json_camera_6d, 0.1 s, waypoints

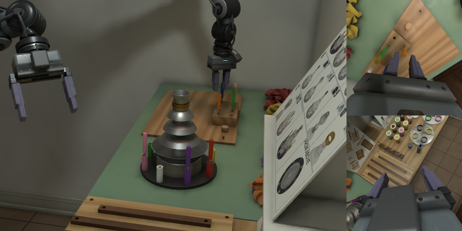R -257 -11 940, 29 93 -22, -88 17 -45, 94. L 174 -106 1689, -2 92 39, -95 11 -31, 29. Camera 1561, 2 -92 -39
{"right": {"position": [-0.257, -0.011, 0.940], "rotation": [0.384, -0.321, -0.866, -0.876, 0.169, -0.451], "gripper": 0.094}, "left": {"position": [0.174, -0.106, 1.689], "rotation": [0.325, 0.379, -0.866, -0.945, 0.108, -0.308], "gripper": 0.029}}

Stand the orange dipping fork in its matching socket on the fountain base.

{"right": {"position": [-0.257, -0.012, 0.940], "rotation": [0.386, -0.321, -0.865, -0.875, 0.170, -0.454], "gripper": 0.094}, "left": {"position": [0.173, -0.075, 1.701], "rotation": [0.335, 0.377, -0.864, -0.942, 0.105, -0.319], "gripper": 0.029}}
